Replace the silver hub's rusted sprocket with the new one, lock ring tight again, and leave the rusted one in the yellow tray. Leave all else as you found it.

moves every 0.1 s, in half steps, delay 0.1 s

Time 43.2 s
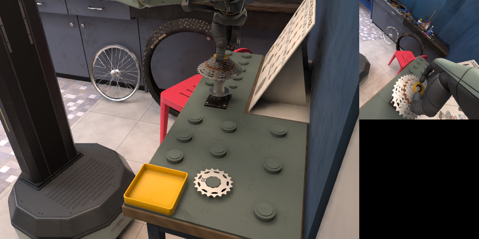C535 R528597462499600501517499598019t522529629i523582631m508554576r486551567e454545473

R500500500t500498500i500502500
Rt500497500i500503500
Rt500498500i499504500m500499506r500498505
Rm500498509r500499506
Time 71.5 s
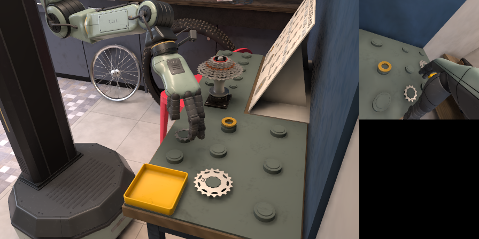C535 R502619417496600495544497410115t520487647i531625649m508621650r486548580e416577492

hold
hold
R500486500t500504501i500495500m500495500
R502470502t500507501i500491500m500492500
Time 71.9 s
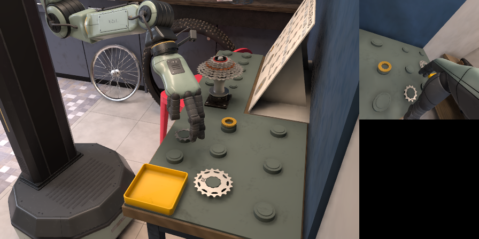C535 R501619417496600495544497410115t520487647i531625649m508626649r486548580e416577492

R510462512t500510501i500489500m500489500
R517460527t500511500i500490500m500489500
R529454545502500500500t500508500i500490500m500489500
R536450557t500506499i500490501m500489501
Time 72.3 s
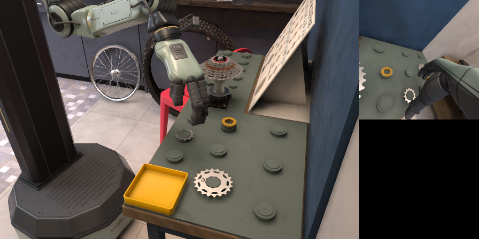C535 R504610421497600495544497410093t520500651i531611650m508613649r486548580e417576492

R540446563502500500500t500503498i500489500m500489500
R542444567504500500500t500506500i500489500m500489500
R542442567t500509500i500489500m500489500
R542442567504498502500t500511500i500495500m500489500
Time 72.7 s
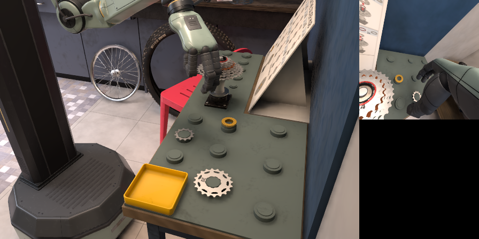C535 R513598436497600496544498410073t520506649i531597650m508599650r486548580e424574495

R544446567506498500500t500511500i500495500m500495500
R544454569506500500500t500511500i500496500m500496500
R544476569t500502500i500498500
R542498567t501513498i499492499m500491498r500500498
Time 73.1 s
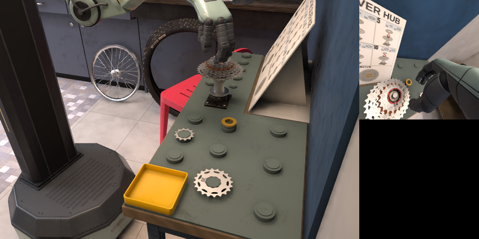C535 R523587451497600499544500410052t520519649i531590650m508590650r486548580e433570498

R532512553502500500500t500501500i500499500m500499500r500500501
R525518539t499503500r500500501
R513526520r500500501
R504532506502500500500
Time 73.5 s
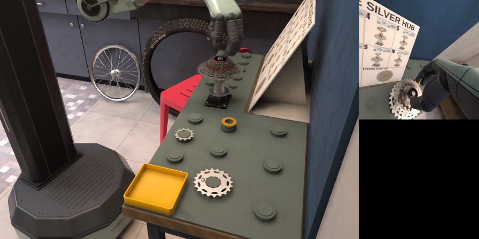C535 R530590462497600500544501410047t520523648i530589650m508588650r486548580e438568502

R500528500
R498520500
R500512500
hold
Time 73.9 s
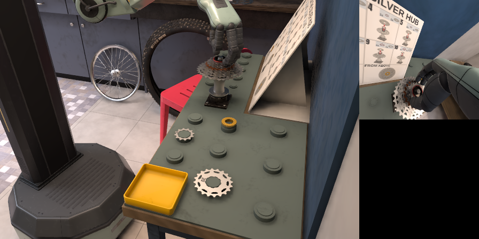C535 R530596463496600501544502410047t519523649i531589650m508589650r486548580e436569503

hold
Rt501500500
Rt501502500i500498500m500499500
Rt500506500i500495500m500495500
Rt500509500i500491500m500492500
Rt500510500i500495500m500501500
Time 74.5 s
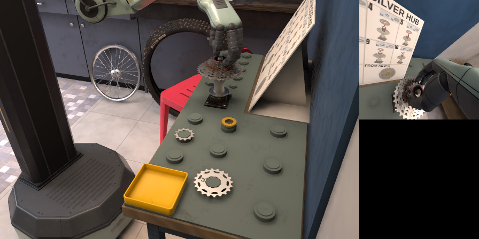C535 R530595462497600501544502410044t519524649i531587650m508588650r486548580e436569503

Rt500504500i500495500m500502500
Ri500499499m500498499
Rt501507498i500496499m500493499r500500497
Rt502513497i499494499m500490498r500500496
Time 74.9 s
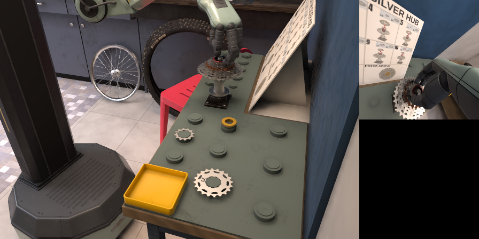C535 R530595463497600501544502410036t519529649i531581650m508587650r486548580e436569503

Rt502514497i499495499
Rr500500497
Rr500500497
Rr500500497
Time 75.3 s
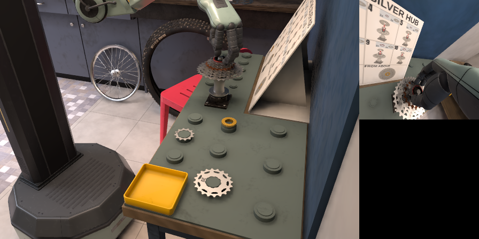C535 R530595462497600500544502410034t519529649i530579649m508586650r486548576e436569503

Rr500501497
Rr500501497
hold
Rr500501497
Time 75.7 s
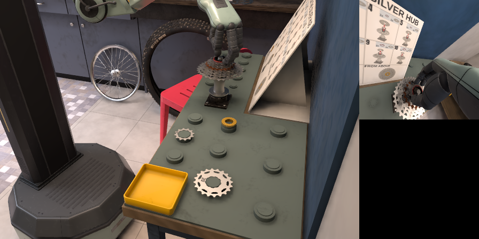C535 R530595462497600500544502410034t519529649i530579649m508586650r486549572e436569503

hold
hold
R498496500r500501498
R498486500
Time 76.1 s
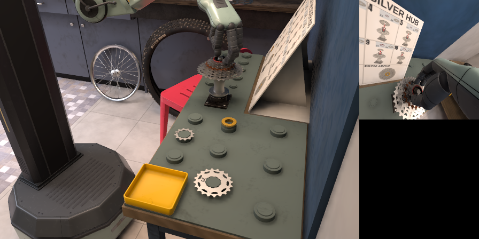C535 R530595462497600500544502410034t519529649i530579649m508586650r486550569e436569503

R500474500
R500464498
R494462492500498500500
R487466484500492500500
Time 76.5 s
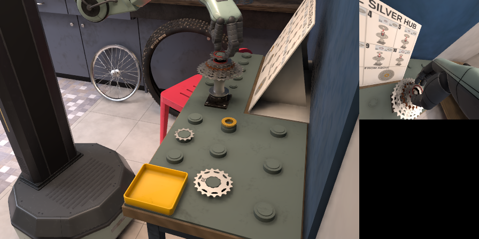C535 R530590462497600501544502410034t519529649i530579649m509586650r486551567e438568502

R477480471500482500500
R467492457500472500500
R460498449500468500500
R460500447500468500500
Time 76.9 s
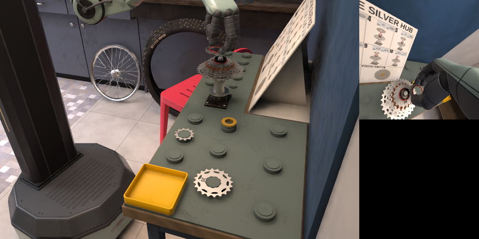C535 R525585456497600500556502417034t519529649i530579649m509586650r486551567e434570499

R462506451500466500500
R465510455500468500500
R469518461500470500500
R473530465500474500500
